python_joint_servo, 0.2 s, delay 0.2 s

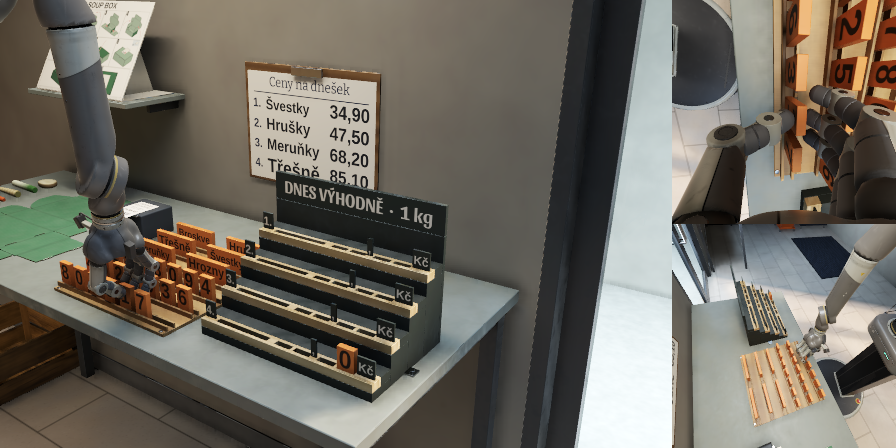R joints 18 38 1 137 77 17 -116, 419 -32 913, 12 24 -96, 96 21 17, 10, tips 0 0 170, 30 37 178, 0 33 179, -30 37 178. Torso joints 902. Camera -56 -1275 1517, 61 71 -34, 76 -65 0
arm.servo_j([0.318, 0.662, 0.024, 2.398, 1.352, 0.297, -2.019])
arm.gripper.move(0.010)
arm.move_thumb(0.000, 0.000, 0.170)
arm.move_index(0.030, 0.037, 0.178)
arm.move_middle(0.000, 0.033, 0.179)
arm.move_ring(-0.030, 0.037, 0.178)
torso.move(0.902)

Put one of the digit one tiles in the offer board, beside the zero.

arm.gripper.move(0.005)
arm.move_middle(0.000, 0.028, 0.178)
